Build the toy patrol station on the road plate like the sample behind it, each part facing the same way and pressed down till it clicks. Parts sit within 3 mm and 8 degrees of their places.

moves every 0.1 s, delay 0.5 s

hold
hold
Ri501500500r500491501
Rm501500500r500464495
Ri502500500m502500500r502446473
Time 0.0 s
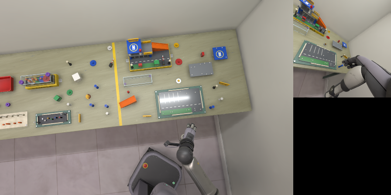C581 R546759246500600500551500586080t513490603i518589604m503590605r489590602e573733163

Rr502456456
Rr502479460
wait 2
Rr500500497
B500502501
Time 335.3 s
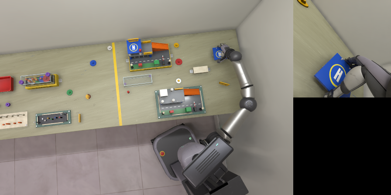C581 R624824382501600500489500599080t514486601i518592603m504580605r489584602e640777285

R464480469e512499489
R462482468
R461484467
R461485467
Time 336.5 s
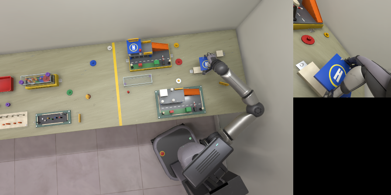C581 R593806356501600500489500599080t514486601i518592603m503580605r489583602e646771278

R460486467
R461486467
R461486467
R461487467
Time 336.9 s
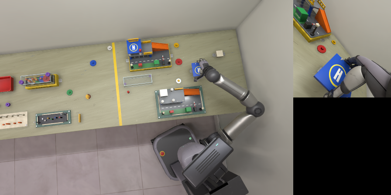C581 R577801343501600500489500599080t514486601i518592603m503580605r489583602e642764278

R461487467e473478499
R460486467e472479499
R460486466e470479498
R460487466e468479496
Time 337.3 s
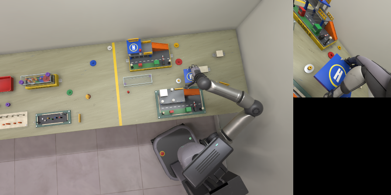C581 R563796332501600500489500599080t514486601i518592603m503580605r489583602e635756278

R460489466e467480495
R460492467e465482494
R462497467e465484494
R468505472e470489496
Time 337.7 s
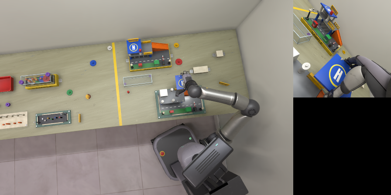C581 R549792320501600500489500599080t514486601i518592603m503580605r489583602e625748277

R476512479
R486516488
R493515495
R498511498
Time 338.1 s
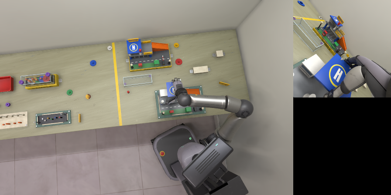C581 R536789310501600500489500599080t514486601i518592603m503580605r489583602e616742276

R500507499
R500503500500501500500
hold
hold
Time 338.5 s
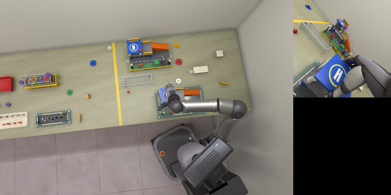C581 R528793303501600500489500599080t514486601i518592603m503580605r489583602e607739275

hold
R500499499500499501500
R500500499500499503500
R500500499501499504500
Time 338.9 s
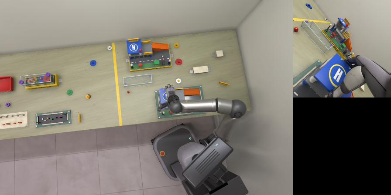C581 R528796303501600500489500599080t514486601i518592603m503580605r489583602e606739275

R500500500501500505500
R500500500501500504500
R499500500500499504500
R499500499500499504500
R500500499500499505500
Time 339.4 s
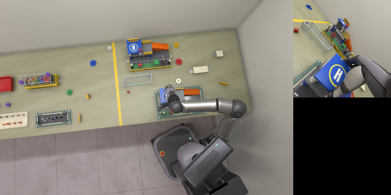C581 R528796303498600500489500599080t514486601i518592603m503580605r489583602e607740276

R500502500501500504500
R500503500501500503500
R499503500
R499503499500500501500
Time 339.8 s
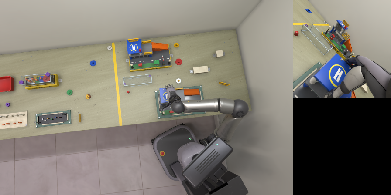C581 R528796304493600501488499599080t514486601i518592603m503580605r489583602e610740276

R499505499
R500508499
R500507499e500504504
R500505499
